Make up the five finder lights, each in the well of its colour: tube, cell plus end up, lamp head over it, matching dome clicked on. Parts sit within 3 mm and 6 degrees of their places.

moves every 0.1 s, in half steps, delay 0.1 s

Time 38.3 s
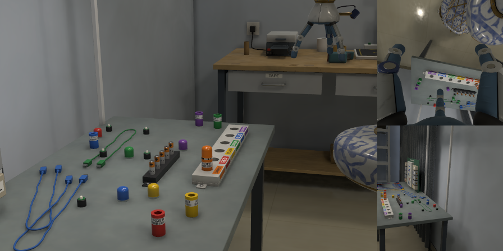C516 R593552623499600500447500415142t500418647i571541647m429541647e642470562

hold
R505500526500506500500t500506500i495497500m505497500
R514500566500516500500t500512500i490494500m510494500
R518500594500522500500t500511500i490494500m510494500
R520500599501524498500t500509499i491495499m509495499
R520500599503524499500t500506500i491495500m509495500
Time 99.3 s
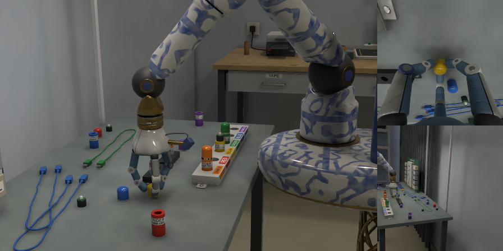C516 R472614523500600500429500430025t500480647i518510647m482510647e530496526

Rt500513494i485491492m516491491
R500496500
R501474503
R502446505t500511495i485492492
R511422515
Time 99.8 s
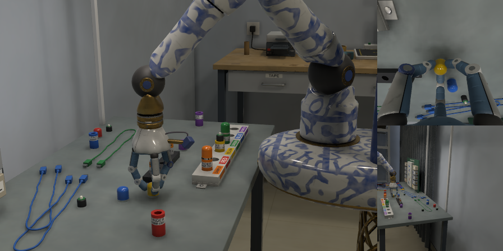C516 R472612524500600500429500430022t500482646i517509646m484510646e531495526

R520412530
R533418550e557450536
R546432568e559452541
R556454581
R560472587
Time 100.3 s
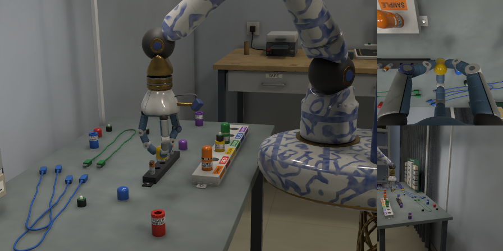C516 R479592534499600500429499430022t500482646i517509646m484510646e544483535

R562486592
R563494590
R562498592
R564500593
R564500593501502498500
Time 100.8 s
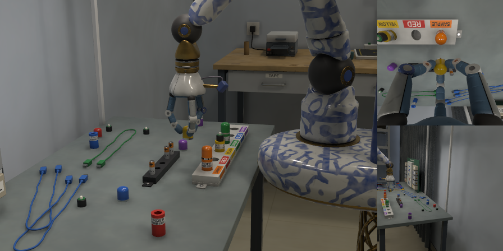C516 R495589557499600500429499430022t500482646i517509646m484510646e557475548

R562502592
R562504592i485493492m514490492
R560506587
R546514566
R529520544
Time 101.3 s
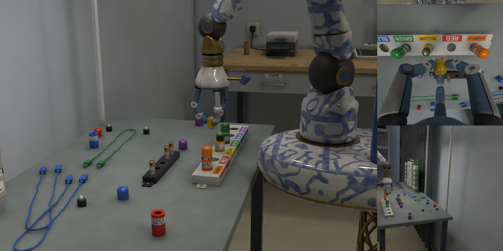C516 R511589581499600499428499430021t500482646i517510645m484510646e566472558

R514514523
hold
hold
hold
hold
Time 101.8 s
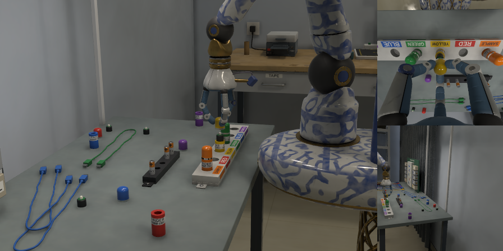C516 R515592587499600500428499430021t500482646i517510645m484509646e564472559

R501516503501500498500
R502532505e458510487
R500532504
R501524503
R502522501
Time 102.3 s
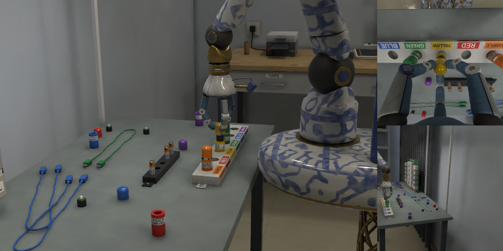C516 R515597588501600500428500430021t500482646i517510645m484509646e558474557

R500524500
Ri486493493m515492492
R500504500
hold
hold
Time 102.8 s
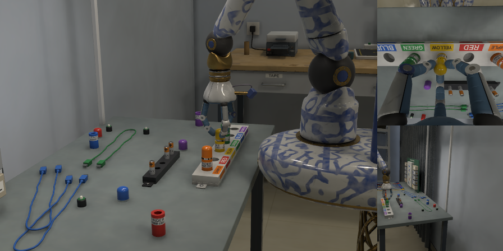C516 R515601588500600500428500430021t500482646i517510645m484510646e554475557

R500506500t500514493i483491491m518489490
R500508500t500521488i475486484m526485482
R500514500t500522488i474486483m527484481
R500520500t500522487i472485481m528483480
R503524499t500523486i471483479m530482478
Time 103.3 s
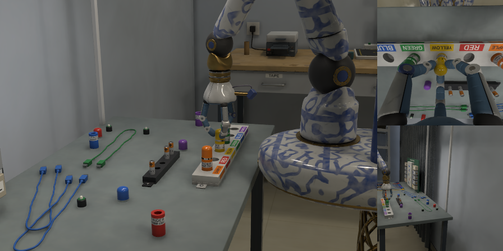C516 R515602588500600500428500430020t500483645i516510645m485510645e553475557

R502528501t500525485i469482477m531481476
Rt500527483i466480474m534479472
R502518501t500530481i464478470m537478468
R502498501
R502482501
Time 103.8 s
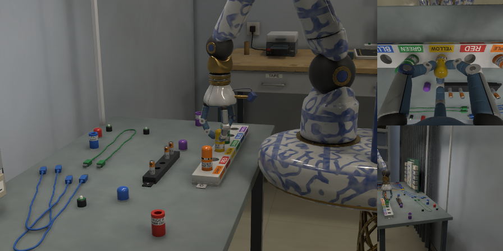C516 R515603588500600500428500430020t500484644i516511644m485510644e551476557

R500480500t500530480
R500484500
Rt500530481i464479471m536479470
hold
hold
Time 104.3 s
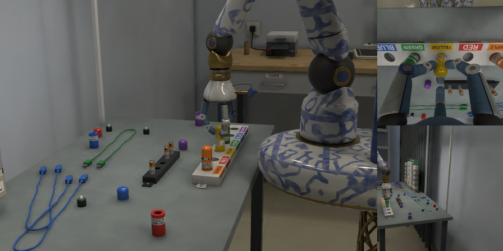C516 R515600588500600500428500430020t500483645i516510644m485509645e555475557

hold
Rt500529482i465480472m535479471
hold
hold
R500512500t500515492i481489489m520488488
R500522500t500500499i500499500m501500500
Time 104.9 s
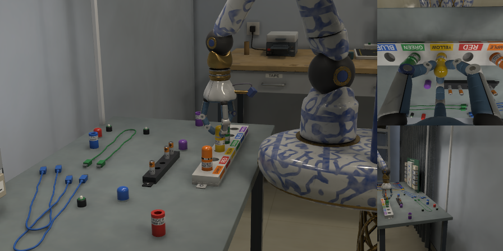C516 R515600588500600500428500430020t500483645i516510644m484509645e555474557

R500518500t500499500i501500500m500501500
R502506501t500499500i501501500m499501500
Rt500499500i501501500m499500500
Rt500498500i501501500m498500500
Rt500489500i508504500m491504500
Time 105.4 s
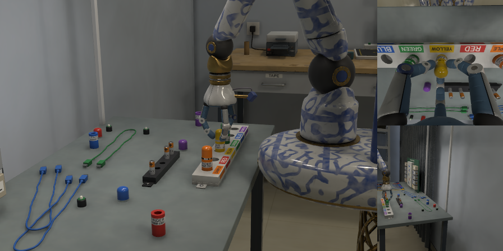C516 R515603588500600500428500430026t500481645i519512645m482511646e552476557

Rt500489501i511505501m490505500
Rt500491501i508504501m492504501
R500496500t500496501i503501501
R498476499
R497452497
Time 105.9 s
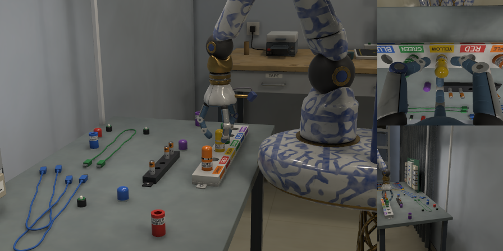C516 R515603588500600500428500430047t500469646i528516646m473515646e552476557

R494434483
R488428465
R478442437
R469462412
R464482397
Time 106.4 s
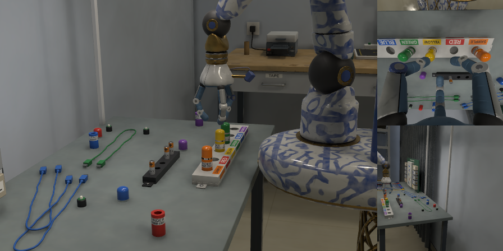C516 R512587578500600501428501430047t500469646i528516646m472516647e568471558

R463494394
R463500394
R464500392497498501500
R464500392
R463500394
